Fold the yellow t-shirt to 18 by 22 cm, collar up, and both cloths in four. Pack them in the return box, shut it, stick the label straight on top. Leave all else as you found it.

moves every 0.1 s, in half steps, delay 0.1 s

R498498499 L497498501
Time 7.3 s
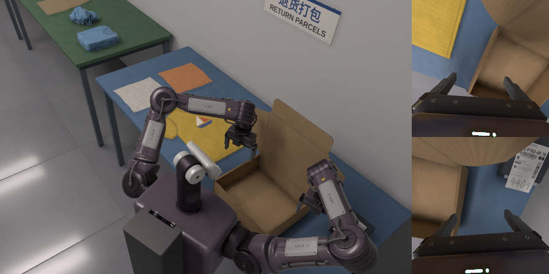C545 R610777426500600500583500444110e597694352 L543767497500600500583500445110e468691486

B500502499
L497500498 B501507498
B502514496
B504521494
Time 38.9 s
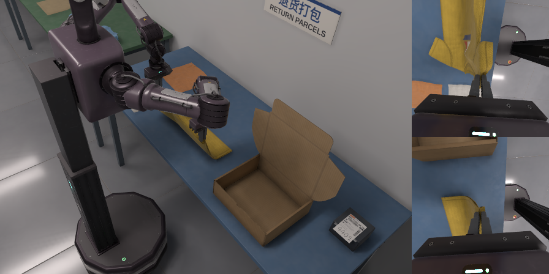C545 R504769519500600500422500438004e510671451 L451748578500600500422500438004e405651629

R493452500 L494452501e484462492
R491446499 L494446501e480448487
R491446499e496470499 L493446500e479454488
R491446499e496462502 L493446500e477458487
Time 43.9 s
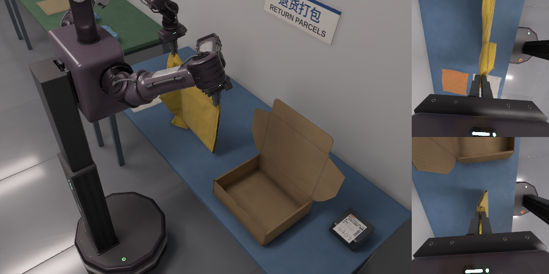C545 R519732535508599506422510438004e504640459 L470710597509599507422511439004e393620614

R526528522503500495500e518524524 L526530522503500495500
R525528524503500495500e519530522 L526530522503500495500
R526530522503500495500 L526528522503500495500
R526530522503500495500 L526530522503500495500
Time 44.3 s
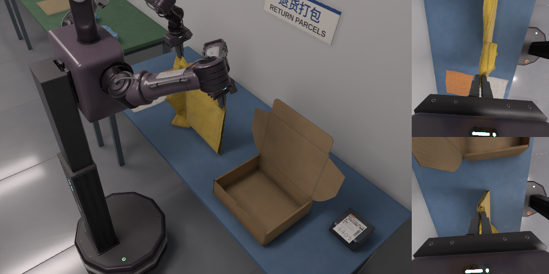C545 R525739540511599509422514439004e508646463 L476717602511599509422515439004e398623615

R526528522503500495500e512522525 L526528522503500495500
R524528521503500495500e515532524 L523530523503500495500
R526530522503500495500 L523530523
R526530522503500495500 L526530522503500495500
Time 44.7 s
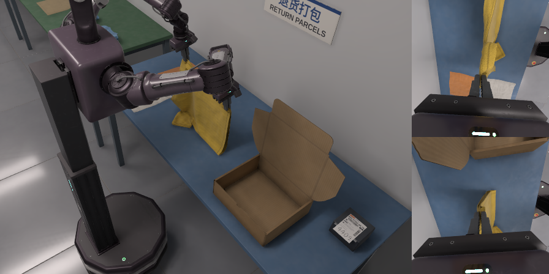C545 R532746545514598511423518439004e510651468 L483724607514598511423518439004e403627616

R523530523 L526530522503500495500e527536511
R523530523503500495500 L524530521503500495500e527538511
R524530521503500495500 L523530523503500495500
R521526519505500496500 L521526519e523530506
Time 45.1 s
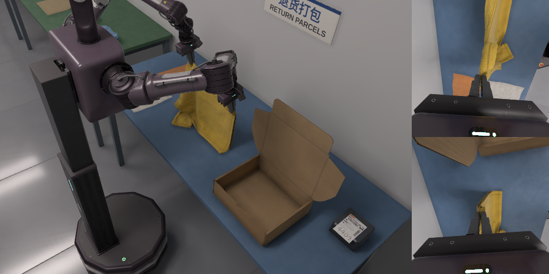C545 R538753550517598513423521439004e512655473 L489732613517598514423522440004e408634617

R519522515 L518522517502500497500e519536511
R514516512502500497500 L511518512502500497500e516530508
R506510509 L506510509502500497500
R502504504 L502504504
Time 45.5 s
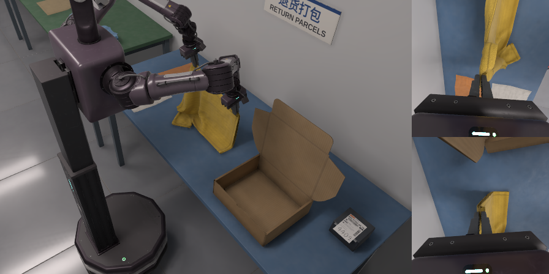C545 R542758554519597515424524440004e513658477 L493737616519597515424524440004e411640619

hold
hold
hold
hold
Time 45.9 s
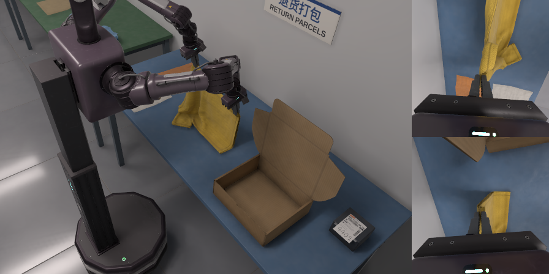C545 R543759554519597515424524440004e513658478 L494737616519597515424525440004e412640619

hold
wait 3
R496498499 L496498499
R494498498 L494498498 B501500500
R492498494 L491498496 B503500500
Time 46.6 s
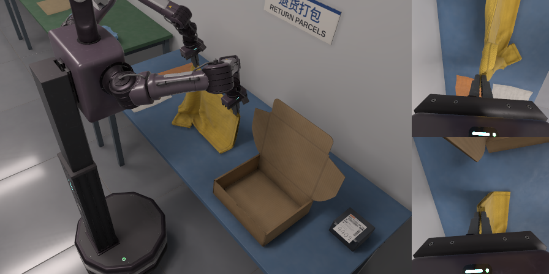C545 R542759554519597515424524440004e513658478 L494737616519597515424525440004e412640619

R490498493 L489498495 B505500500
R488498492 L488500492 B506500500
R487498491 L487500491 B508500500
R482498488 L483498489 B510500500
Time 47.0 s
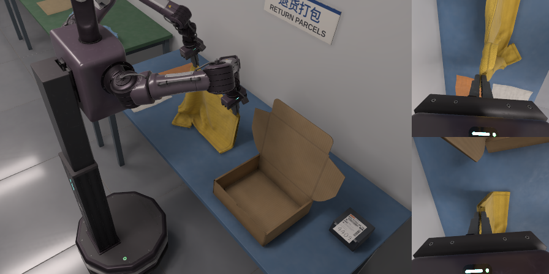C545 R542759554519597515424524440004e514658477 L494737616519597515424525440004e412640621

R480498487 L480498487 B511500500
R478498485 L478498485 B511500500
R478498483 L477498484 B512500500
R476498482 L473498482 B514500500
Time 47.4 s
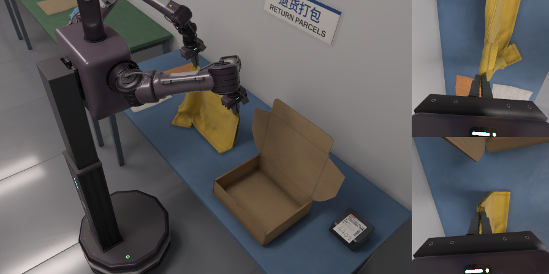C545 R542759554519597515424524440004e518658477 L494737616519597516424525440004e414639625

R475498480 L473500482 B515500500
R473500482 L473500482 B515500500
R473500482 L473498482e493492500 B516500500
R472498481 L472498481 B516500500
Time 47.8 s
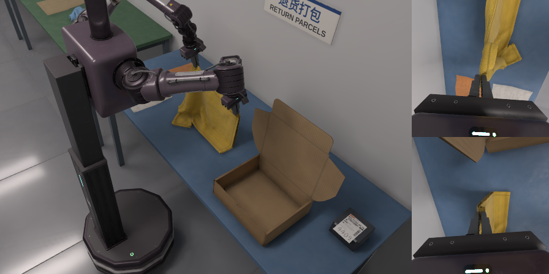C545 R542759554519597515424524440004e523658476 L494737616519597515424525440004e417638630

R473496479 L470498480 B516500499
R473498479 L472498481 B516500499
R472498481 L473498479 B516500500
R473498482 L473500482 B515500500
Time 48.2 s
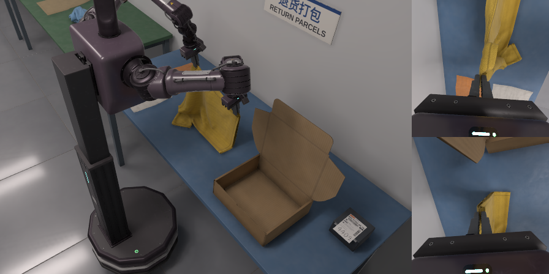C545 R543759553519597515424524440004e528658476 L494737616520597515424525441004e420637635

R473498482 L475500483 B514500500
R475498483 L475498483 B514500500
R477498484 L475498483 B513500500
R480498484 L478498485 B512500500
